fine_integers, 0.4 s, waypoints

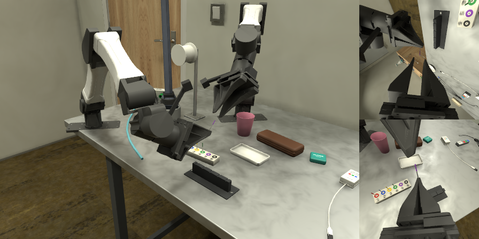R 426 64 130, -17 85 -49, 91 32 25, 1. L 395 100 175, 68 -41 -61, -11 77 -63, 22. Camera 1060 -93 453, -91 12 -40, 13 99 0
42609,6381,13038,-11619,-19263,-9745,52,39491,9989,17506,-4503,23108,-7716,2200

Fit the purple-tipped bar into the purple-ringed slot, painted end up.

42541,6348,13037,-11606,-19230,-9749,0,40580,8639,15472,-4333,23040,-7606,2199
